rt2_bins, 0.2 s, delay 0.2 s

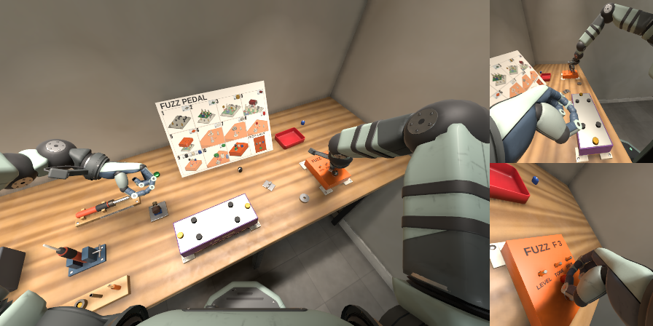R 573 -348 49, 1 -1 -100, 71 -71 1, 0, tips 14 34 89, 17 42 90, 5 38 53, -9 36 47. L 355 243 232, -56 -51 -66, -66 75 -2, 0, tips 14 -33 90, 16 -43 91, 6 -37 57, -8 -35 51. Base. Head 0 52. Camera 127 3 646, 62 0 -78, 0 -100 0

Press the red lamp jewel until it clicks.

0 127 128 126 128 128 128 255 128 128 128 128 128 128 128 128 128 128 128 128 128 128 128 128 128 128 255 128 128 128 128 128 128 128 128 128 128 128 128 128 128 128 128 128
